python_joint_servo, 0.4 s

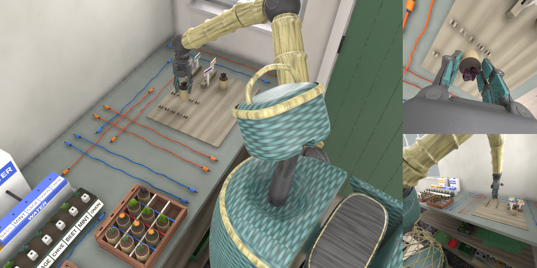R joints 137 39 10 93 -47 -51 -108, 764 -486 922, 0 0 -100, -86 -51 1, 44. Torso joints 613. Base. Camera -104 493 2060, 41 -53 -75, -78 -62 1
arm.servo_j([2.388, 0.673, 0.171, 1.623, -0.815, -0.899, -1.887])
arm.gripper.move(0.044)
torso.move(0.613)
base.move(0.000, 0.000, 0.000)

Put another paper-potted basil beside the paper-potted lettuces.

arm.servo_j([2.520, 0.647, 0.194, 1.763, -0.836, -0.946, -1.957])
arm.gripper.move(0.042)
